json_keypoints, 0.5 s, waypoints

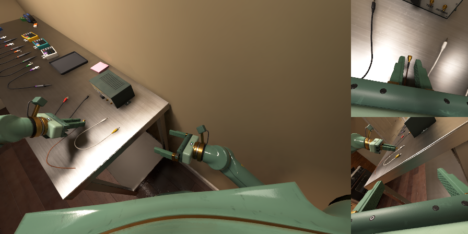R 343 12 873, 46 87 -19, 75 -50 -43, 110. L 462 377 876, 53 -37 -76, -58 -82 -1, 20. Head -6 57. Camera 142 -7 1345, 55 -5 -83, -10 -100 0
{"right": {"points": [288.2, -91.8, 895.9, 294.5, 44.4, 901.1, 392.4, -20.1, 844.8]}, "left": {"points": [398.3, 420.8, 967.0, 450.8, 360.1, 875.5, 474.1, 393.1, 875.9]}, "head": [-0.100, 0.988]}

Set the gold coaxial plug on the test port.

{"right": {"points": [287.7, -92.2, 895.8, 294.1, 44.1, 900.8, 392.0, -20.5, 844.6]}, "left": {"points": [398.0, 421.1, 964.5, 453.4, 364.3, 873.2, 470.7, 388.9, 873.4]}}
